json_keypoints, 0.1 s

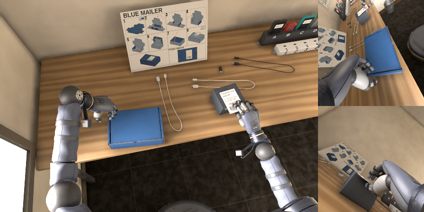R 500 -384 881, 89 -6 -45, 46 6 89, 14, tips 15 32 124, 21 60 125, 4 62 125, -13 62 122, -28 64 110. L 643 170 932, -2 21 -98, -7 98 21, 26, tips 15 -27 124, 21 -68 125, 4 -68 125, -13 -68 122, -27 -70 110. Base. Camera 216 93 1777, 42 -16 -89, -37 -93 -1
{"right": {"points": [393.5, -377.4, 935.8, 492.5, -385.1, 866.1, 508.1, -383.2, 896.6], "thumb": [15.3, 31.6, 124.3], "index": [21.0, 59.8, 125.0], "middle": [3.9, 62.0, 125.1], "ring": [-12.8, 62.1, 121.6], "little": [-28.0, 63.7, 109.6]}, "left": {"points": [644.9, 145.7, 1049.8, 641.1, 192.7, 937.1, 644.3, 147.9, 927.6], "thumb": [15.3, -26.8, 124.5], "index": [20.8, -67.7, 125.0], "middle": [4.2, -67.8, 125.1], "ring": [-12.6, -68.1, 121.6], "little": [-27.1, -70.4, 109.6]}, "base": [0.0, 0.0, 0.000]}

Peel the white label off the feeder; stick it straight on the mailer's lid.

{"right": {"points": [393.8, -377.4, 937.9, 494.2, -384.9, 871.3, 506.6, -383.4, 895.2], "thumb": [15.3, 35.6, 124.3], "index": [21.0, 55.8, 125.0], "middle": [3.9, 57.0, 125.1], "ring": [-12.8, 57.1, 121.7], "little": [-28.0, 57.7, 109.6]}, "left": {"points": [644.8, 145.6, 1049.8, 641.1, 192.6, 937.1, 644.3, 147.9, 927.7], "thumb": [15.4, -26.5, 124.5], "index": [20.6, -66.9, 125.0], "middle": [4.2, -67.8, 125.0], "ring": [-12.6, -68.6, 121.7], "little": [-27.2, -70.2, 109.6]}}
